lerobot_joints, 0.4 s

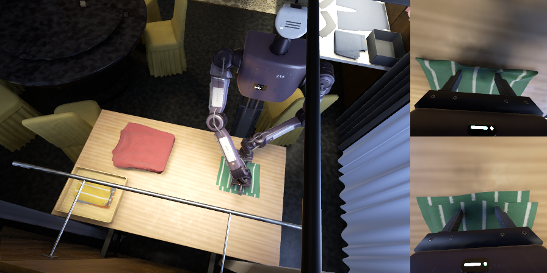R joints 44 0 -77 39 -52 -36 -71, 471 -1 814, 5 0 -100, 3 -100 0, 75. L joints 3 13 -60 83 -2 -68 64, 319 -6 815, 17 0 -98, -2 100 0, 76. Torso joints 940. Base. Camera 905 -188 2265, -45 -5 -89, -19 98 4
{"right_j1.pos": 43.9, "right_j2.pos": -0.3, "right_j3.pos": -77.2, "right_j4.pos": 38.9, "right_j5.pos": -51.9, "right_j6.pos": -36.2, "right_j7.pos": -71.2, "right_grip.pos": 68, "left_j1.pos": 3.3, "left_j2.pos": 13.4, "left_j3.pos": -59.8, "left_j4.pos": 82.7, "left_j5.pos": -2.0, "left_j6.pos": -67.8, "left_j7.pos": 64.0, "left_grip.pos": 69, "t1.pos": 940.3, "forward.pos": 0.0, "left.pos": 0.0, "turn_left.pos": 0.0}

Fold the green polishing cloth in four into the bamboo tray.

{"right_j1.pos": 43.5, "right_j2.pos": -0.1, "right_j3.pos": -77.3, "right_j4.pos": 39.3, "right_j5.pos": -51.6, "right_j6.pos": -36.3, "right_j7.pos": -70.9, "right_grip.pos": 59, "left_j1.pos": 3.2, "left_j2.pos": 13.7, "left_j3.pos": -60.1, "left_j4.pos": 82.7, "left_j5.pos": -1.7, "left_j6.pos": -67.6, "left_j7.pos": 64.1, "left_grip.pos": 60, "t1.pos": 939.6, "forward.pos": 0.1, "left.pos": 0.0, "turn_left.pos": 0.0}
